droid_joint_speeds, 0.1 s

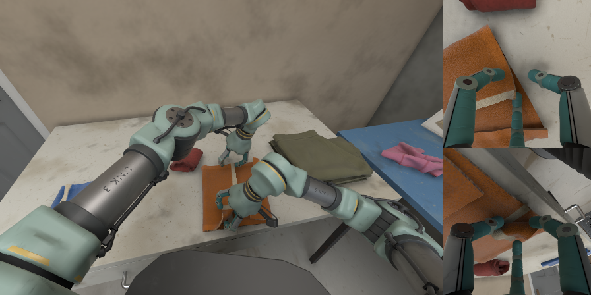R joints 55 23 -67 120 -151 107 112, 399 18 811, 6 39 -92, -49 81 31, 45, tips 0 -32 146, 26 15 146, -26 15 146. L joints 89 -8 -115 41 -118 102 35, 620 35 813, 6 32 -95, 95 27 15, 43, tips 0 28 146, 26 -15 146, -26 -15 146. Torso joints 304. Base. Head 6 42. Camera 110 8 1345, 74 8 -67, 10 -99 0

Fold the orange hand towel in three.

[0.12, 0.00, -0.07, -0.08, 0.09, 0.15, -0.06, 0.65, 0.000, 0.013, 0.000, -0.010, -0.009, 0.005, 0.000, 0.000, 0.000, 0.00, 0.03, 0.06, 0.07, 0.00, -0.09, 0.08, 0.66, 0.000, 0.000, 0.000, 0.000, 0.000, 0.000, 0.000, 0.000, 0.000, 0.000, 0.000, 0.000, 0.00, 0.00, 0.00]
